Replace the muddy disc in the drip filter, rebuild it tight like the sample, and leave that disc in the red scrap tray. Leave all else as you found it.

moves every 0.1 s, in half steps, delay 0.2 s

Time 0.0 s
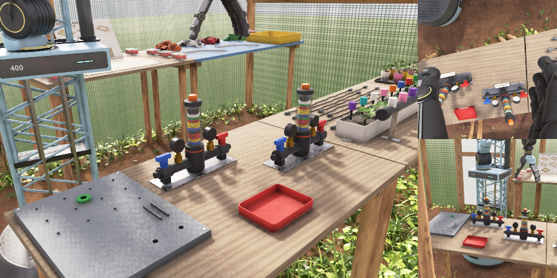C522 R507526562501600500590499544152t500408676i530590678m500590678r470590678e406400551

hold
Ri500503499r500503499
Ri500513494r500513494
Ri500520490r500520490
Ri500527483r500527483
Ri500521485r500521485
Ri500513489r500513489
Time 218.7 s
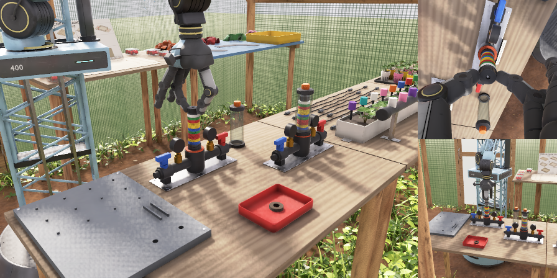C522 R487566482500600500419500558025t500476675i530600675m500524679r470606672e433418548

Rt500496500m500503500
Rt500494501i500511493m500506500r500509494
R500500500i500517488r500511492
Rt500496501i500518487m500503500r500508494
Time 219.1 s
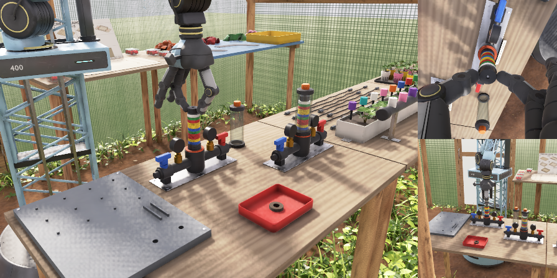C522 R487566482500600500418500558030t500473675i530600674m500526678r470605672e433418548

Ri500514490r500511491
Ri500509493r500511491
R498500501500490500500t500499500i500505496
R500500500500466500500r500506495
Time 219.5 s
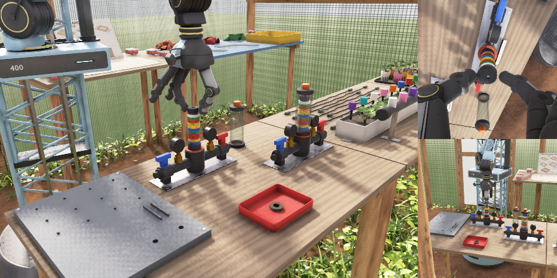C522 R487566482500600500418500557038t500469676i530621660m500530678r470614666e433418548

R499500498500442500500r500505496
R499500498500420500500r500505496
R500500500500408500500r500505496
R500498500500404500500
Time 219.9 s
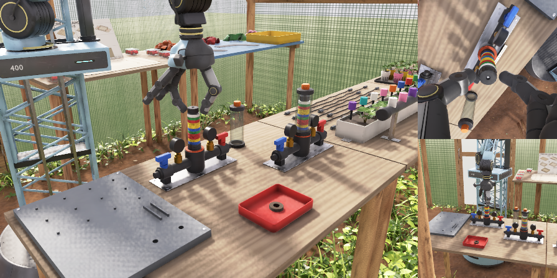C522 R487566482500600500407500536039t500468676i530624657m500530678r470620661e431417545

R498498501502404499500r500502498
R498500501502404499500
R500500500500404500500
R500500500500404500500
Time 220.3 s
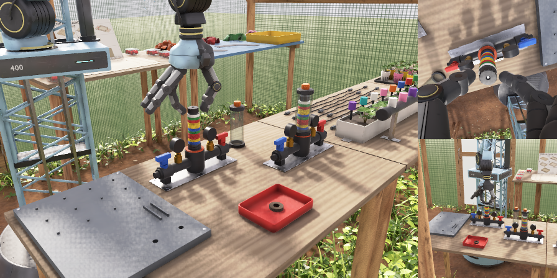C522 R487566482500600500410500457039t500468676i530624657m500530678r470624657e426415537

R500500500502404499500
R497500499503404501500
R499498498501404502500
R500498500500404500500
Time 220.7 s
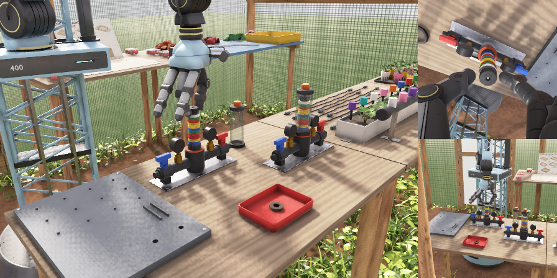C522 R487566482500600500463500407039t500468676i530624657m500530678r470625657e421413529

R500500500502404499500
R498500501502404499500
R500500500502404499500
R500500500500404500500
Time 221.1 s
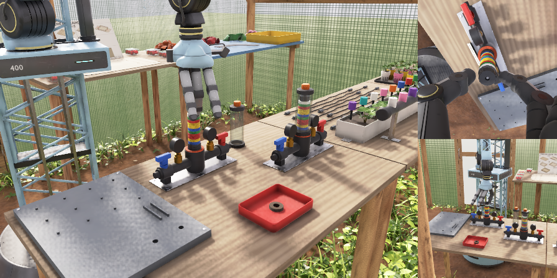C522 R487566482500600500535500406039t500468676i530624657m500530678r470625657e416413521

R499500498501404502500
R499500498501404502500
R499500498502404499500
R498500501502404499500
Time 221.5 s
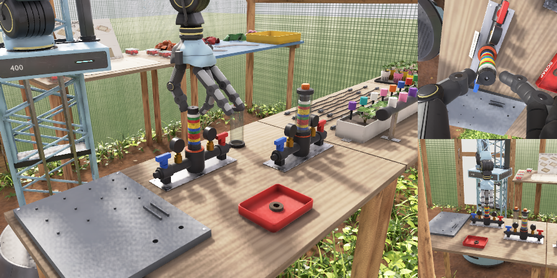C522 R487566482500600499589500455039t500468676i530624657m500530678r470625657e412414513

R498500501501404502500
R500500500501404502500e477514453
R500500500502404499500
R499500498502404499500
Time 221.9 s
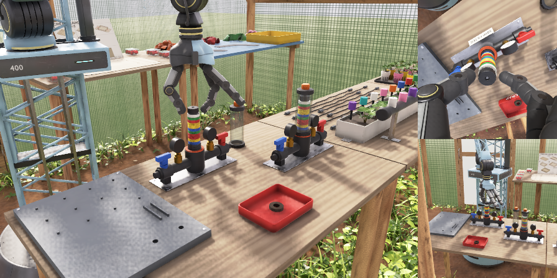C522 R487566482500600499596501527039t500468676i530624657m500530678r470625657e407415504

R500500500500404500500
R500500500500404500500
R500502500501404502500
R500500500501404502500
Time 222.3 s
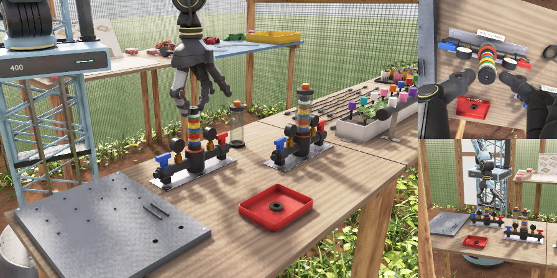C522 R487566482500600499552500585039t500468676i530624657m500530678r470625657e402419494

R500500500500406500500
R499500498502408499500
R498500501503408501500
R500502500501408502500
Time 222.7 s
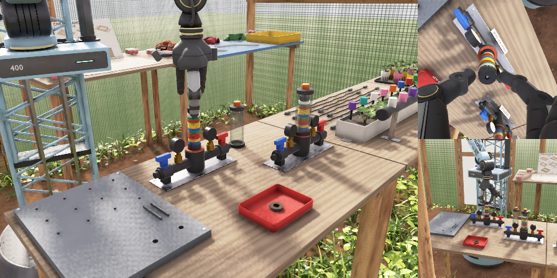C522 R487566482500600499482501598039t500468676i530624657m500530678r470625657e397423486

R500502500500408500500
R500500500502408499500e477534458
R500500500502414499500t500503500m500497500
R500500500500428500500t500507500m500493500
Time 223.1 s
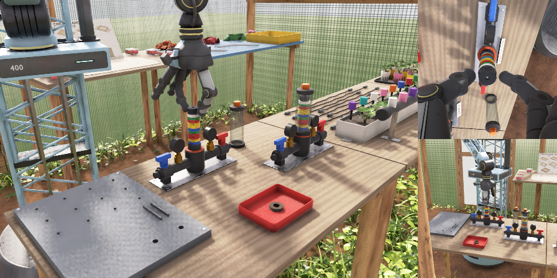C522 R487566482500600500422500563039t500468676i530624657m500530678r470625657e393429477

R501500502500448500500t500510500m500490500
R500500500500476500500t500505500m500495500
R499500498t500505500m500499500
Rt500504498i500499501m500492497r500498501
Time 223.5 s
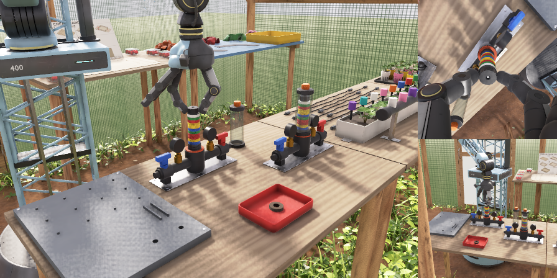C522 R487566482500600500402500520026t500475676i530624657m500524678r470625657e389435470

Rt500509497i500495504m500484494r500494505
R500500500500512500500t500507497i500493506m500486495r500493506
R500498500500536500500t500505498i500492506m500490497r500492506
R500498500500560500500t500506497i500492506m500488496r500492506
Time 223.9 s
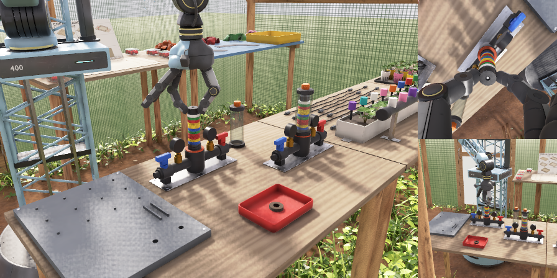C522 R487566482500600500402500521023t500476676i530621660m500522678r470621660e389435470

R500498500500580500500t500508497i500492506m500486495r500492506e513474527
R500498500500590500500t500510497i500492505m500483494r500492505
R500498500497592499500t500512496i500492505m500481493r500492505
R500498500497592499500t500513496i500492505m500479492r500492505
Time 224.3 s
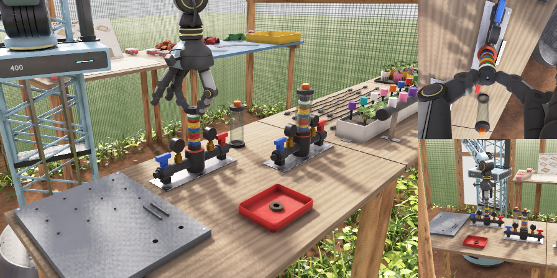C522 R487566482500600500424500565023t500476675i530612667m500522678r470611667e391431474

R500498500500592500500i500492505r500492505
R500498500500592500500t500514495i500492504m500479492r500492504
R500498500500594500500i500495502r500494503
R500498500500596500500
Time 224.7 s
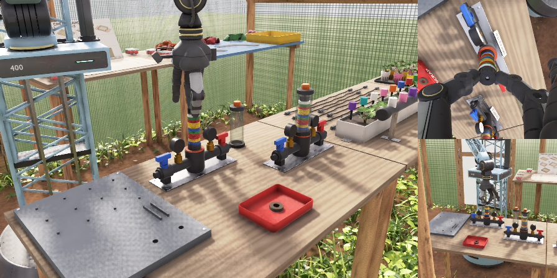C522 R487566482500600500484500599022t500476675i530602673m500521678r470602673e396425483

R500498500498596501500i500496501r500496502
R498498501497596499500
R501498502497596499500
R500498500500596500500
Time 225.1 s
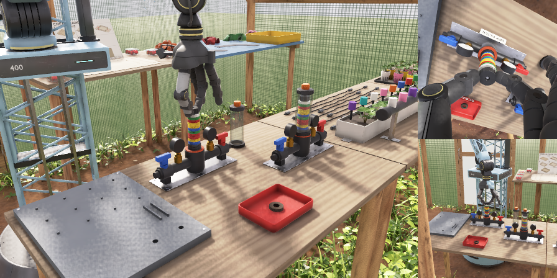C522 R487566482500600500554500584021t500476675i530596675m500521678r470596676e401420492

R501498502500598500500
R501498502500598500500
R501498502498596501500
R500498500498596501500
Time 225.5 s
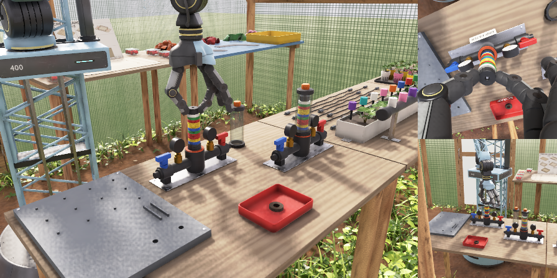C522 R487566482500600500597500525022t500476676i530594676m500521678r470595677e406416501

R501498502497596499500
R501498502499596498500
R501498502500596500500e516496532
R501498502500596500500
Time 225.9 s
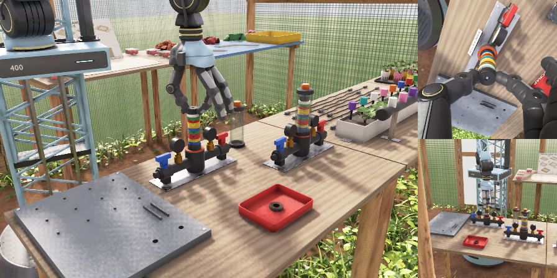C522 R487566482500600500588500453022t500476676i530594676m500521678r470595677e411414510

R501498502500596500500
R501498502498596501500
R501498502498598501500
R501498502500600500500
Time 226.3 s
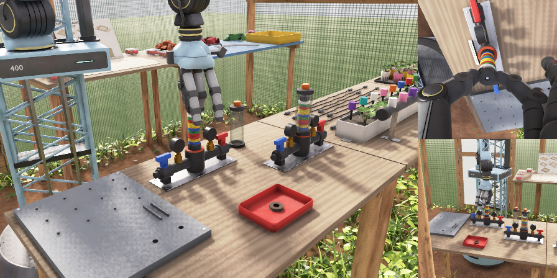C522 R486566482500600500533500406022t500476675i530594676m500521678r470595677e415413518

R501498502500600500500
R503498501498598501500
R503498501498598501500
R501498502499596498500
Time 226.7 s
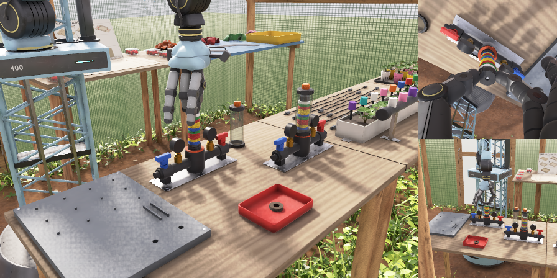C522 R486566482500600500459500409022t500476675i530594676m500521678r470595677e420414526

R501498502499596498500
R501498502500596500500
R502498499501596502500
R502498499500596500500
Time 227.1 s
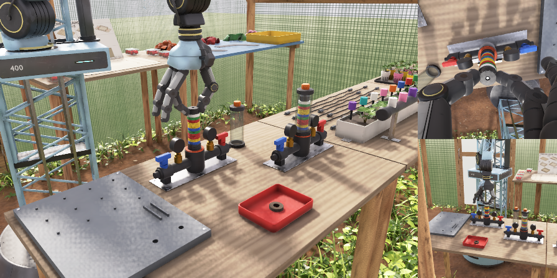C522 R487566482500600500408500460022t500477675i530594676m500522678r470595677e425414535

R500498500498598501500
R501498502498588501500
R500498500500572500500t500512495m500479492
R500498500500546500500t500506498m500490497
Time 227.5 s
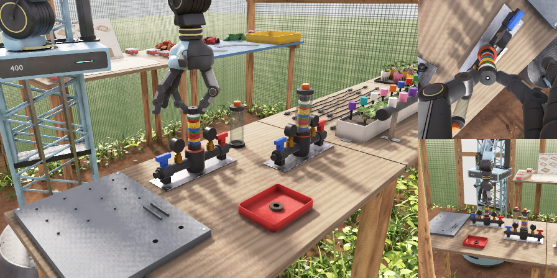C522 R487566482500600500405500532021t500477675i530594676m500522678r470595677e430417544

R500498500500520500500t500499500m500499500
Rm500501500
Rt500499500
Rt500499500m500500499
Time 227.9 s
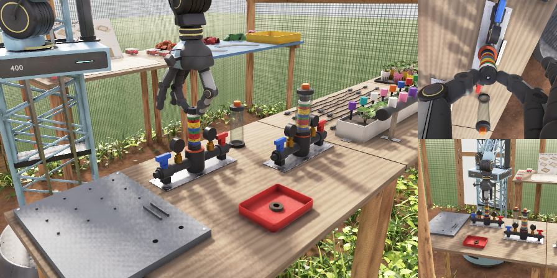C522 R487566482500600500419500558024t500476676i530594676m500524679r470595677e433419548

Rt500498500i500504498m500501499r500504498
Rt500494500i500507497m500504500r500507497
Rt500493500i500515492m500506500r500517491
Ri500516491r500516490
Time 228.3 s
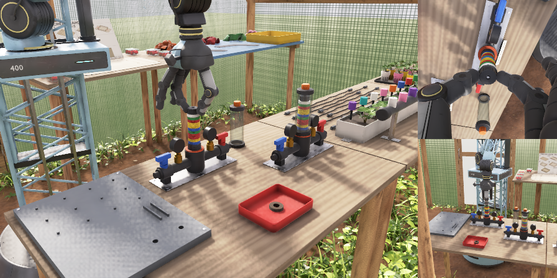C522 R487566482500600500418500558027t500474676i530596675m500525678r470596676e433419548

Ri500515490r500514490
Ri500512492m500501500r500512491
Ri500509493r500511491
R500500500500484500500i500507495r500508494
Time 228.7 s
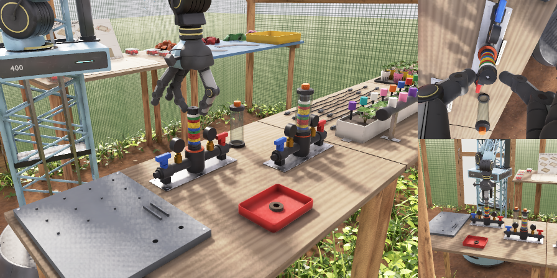C522 R487566482500600500418500558039t500468676i530614665m500530678r470614665e433419548

R500500500500458500500i500506496
R500498500500432500500
R500498500500414500500
R500500500500406500500
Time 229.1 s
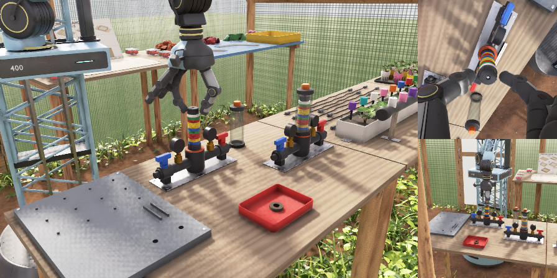C522 R487566482500600500408500539039t500468676i530625657m500530678r470625657e432418547

R497500499500404500500i500501499
R497500499502404499500
R500498500502404499500
R500498500500404500500i500502498
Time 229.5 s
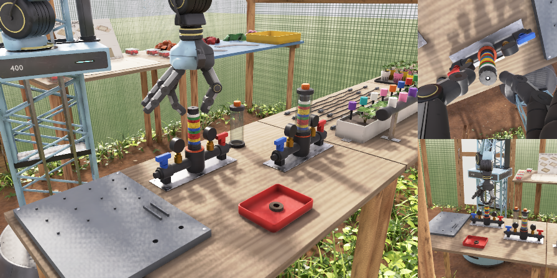C522 R487566482500600499405499468039t500468676i530623658m500530678r470625657e427416539

R500500500501404502500
R500500500503404501500
R499500498502402499500
R497498499502400499500
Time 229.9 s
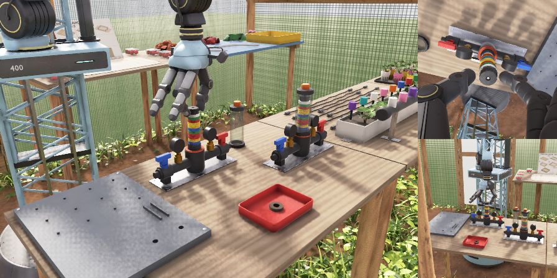C522 R487566482500600499443499418039t500468676i530623659m500530678r470625657e422414531

R498498501500400500500
R500500500500402500500
R500500500502404499500e475502454
R499500498503406501500
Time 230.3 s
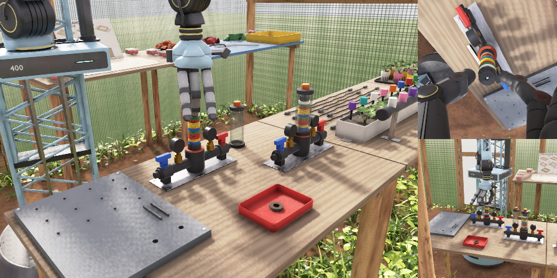C522 R487566482500600499525499403039t500468676i530623659m500530678r470624657e417413522

R499500498501404502500
R501500502500404500500
R498500501502404499500
R497500499503404501500
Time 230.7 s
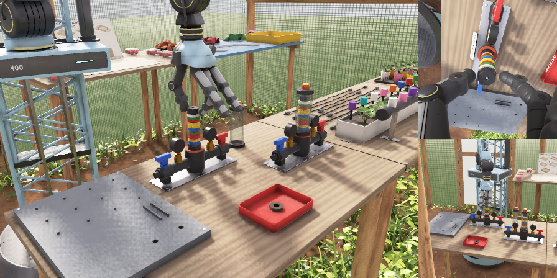C522 R487566482500600499584500446039t500468676i530623659m500530678r470624657e412414513

R499500498501404502500
R502500499500404500500
R500500500502404499500
R497500499502404499500
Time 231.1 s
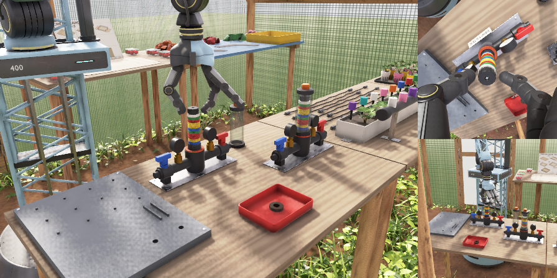C522 R487566482500600499599501517039t500468676i530623659m500530678r470624657e408415505

R500500500500404500500
R500498500500404500500
R500500500501404502500e475522452
R499502498501404502500
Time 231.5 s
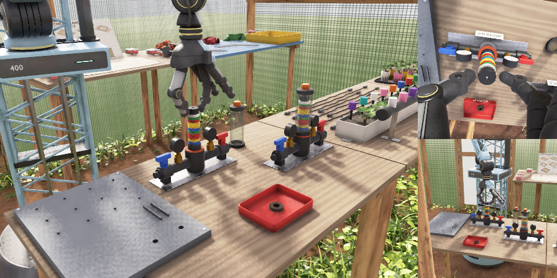C522 R487566482500600499561500579039t500468676i530623659m500530678r470624657e403418496

R500500500502404499500
R501500502502406499500
R500500500500408500500
R500500500500408500500
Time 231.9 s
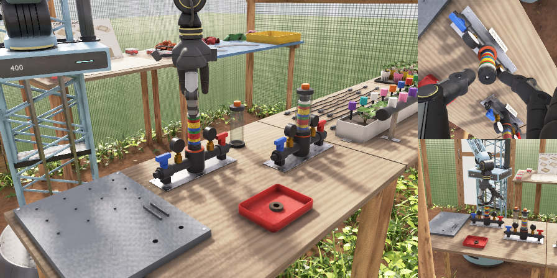C522 R487566482500600500492500600039t500468676i530623659m500530678r470624657e397423486

R498500501501408502500
R500500500501410502500
R500502500500410500500t500501500i500502498m500499500
R500500500502418499500t500504500m500495500
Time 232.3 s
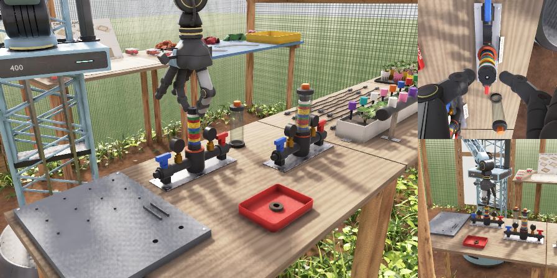C522 R487566482500600500429500571039t500468676i530623659m500530678r470624657e393429478

R498500501502434499500t500508500m500492500
R500500500500460500500t500510500m500494500e491520479
Rt500503499i500502498m500495498
R500498500500498500500t500507498i500499501m500487496r500496503
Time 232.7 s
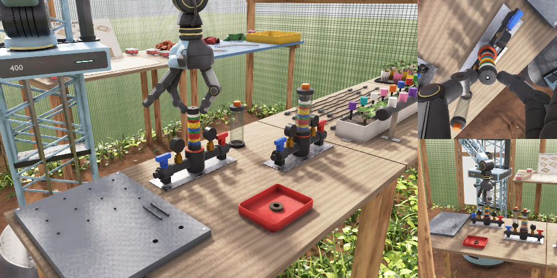C522 R487566482500600500402500522029t500473676i530622660m500525678r470624657e389435470

Rt500511495i500496504m500479492r500493506
Rt500513495i500493506m500478492r500493506
R500498500500502500500i500492506r500492506
R500498500500522500500t500513496i500492506r500492506
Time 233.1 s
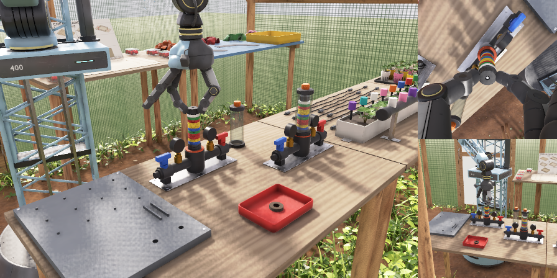C522 R487566482500600500402500519023t500476675i530618663m500522677r470620661e389436469

R500498500500548500500i500493505r500492506
R501498502500570500500i500494504r500492505
R500498500500584500500i500497502r500493505
R500498500500592500500i500498501r500495503
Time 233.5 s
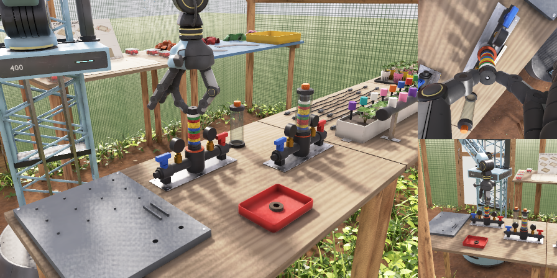C522 R487566482500600500409500542022t500477675i530609669m500522677r470611668e390434471

R500498500497592499500i500498501r500496502
R500498500497592499500i500498501r500499500
R500498500500592500500i500497502r500498501
R500498500500594500500i500496502r500496502
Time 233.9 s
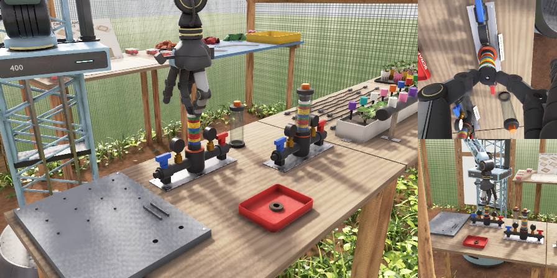C522 R487566482500600500449500586022t500477675i530606671m500522677r470604673e394427479

R500498500500596500500
R500498500498596501500
R500498500498596501500i500498501r500497501
R501498502499596498500i500497501
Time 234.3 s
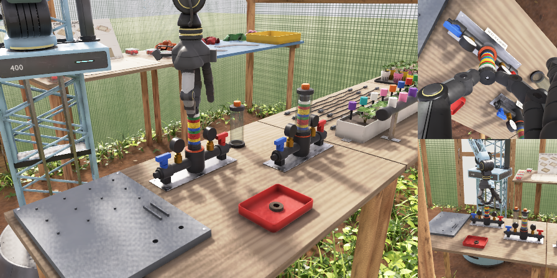C522 R487566482500600500528500596022t500476675i530601674m500522677r470600674e399422488

R501498502499596498500r500497501
R500498500500596500500i500497501r500497501
R500498500498596501500i500496501e520488535
R500498500498596501500
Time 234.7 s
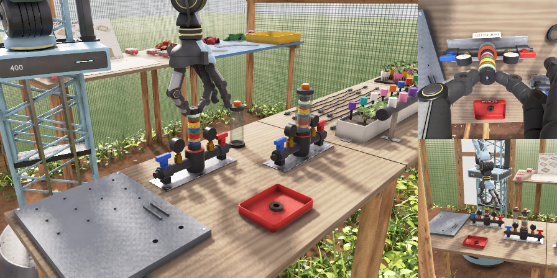C522 R487566482500600500585500552022t500476675i530598675m500521677r470596676e404417498

R500498500500596500500
R501498502500598500500
R501498502497598499500
R501498502497596499500
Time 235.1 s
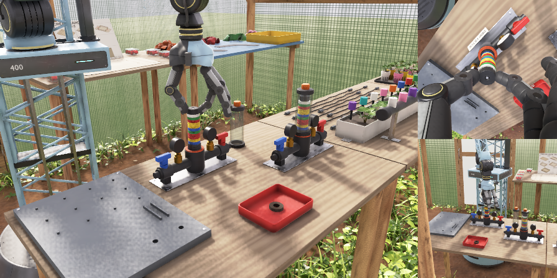C522 R487566482500600500598500481022t500476675i530594676m500521677r470595676e408415506

R501498502500596500500
R500498500500596500500
R501498502500596500500
R501498502497596499500
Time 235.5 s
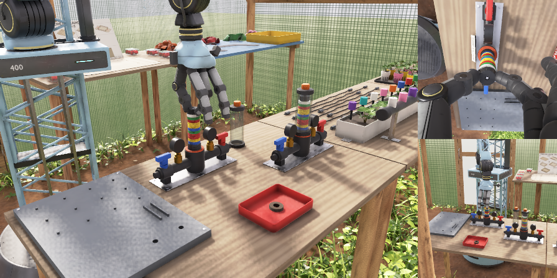C522 R487566482500600500559500419022t500476676i530594676m500521677r470595676e413414514

R501498502498598501500
R501498502500600500500
R501498502499600498500
R501498502497598499500
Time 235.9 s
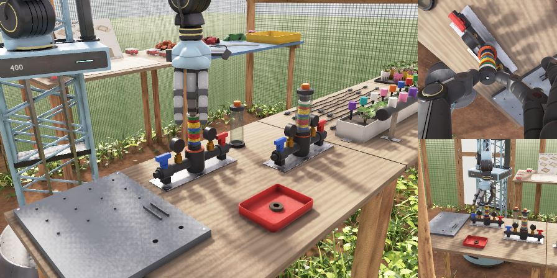C522 R487566482500600500489500401022t500476675i530594676m500522678r470595676e418413523

R503498501498596501500
R502498499500596500500
R500498500500598500500
R500498500500598500500
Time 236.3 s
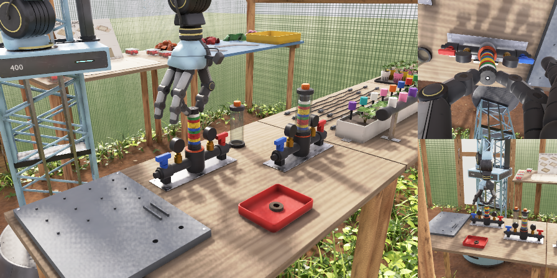C522 R487566482500600500424500435022t500477675i530594676m500522678r470595676e423414532

R501498502500596500500
R500498500498596501500
R500498500498594501500
R501498502500582500500
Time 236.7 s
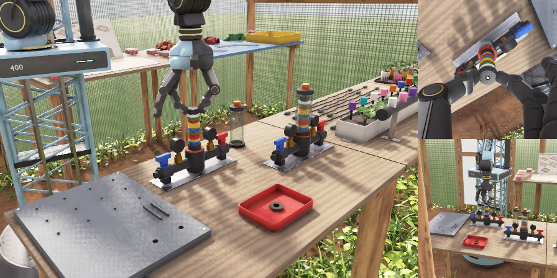C522 R487566482500600500400500504022t500477675i530594676m500522678r470595676e428416540

R501498502500564500500t500509496m500484494
R501498502500534500500t500503499m500494499
R501498502500510500500t500499500m500501500
hold
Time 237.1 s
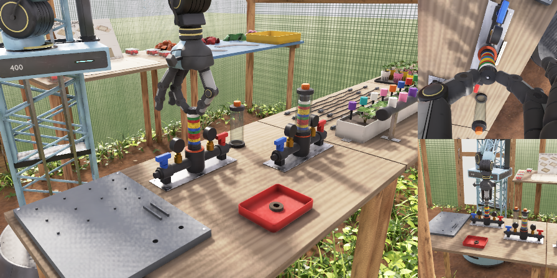C522 R487566482500600500417500556022t500477675i530594676m500522678r470595676e433418547

Rt500499500m500500499
Rt500499500
Rt500496500i500502499m500502500r500502499
Rt500493500i500511495m500506500r500511494
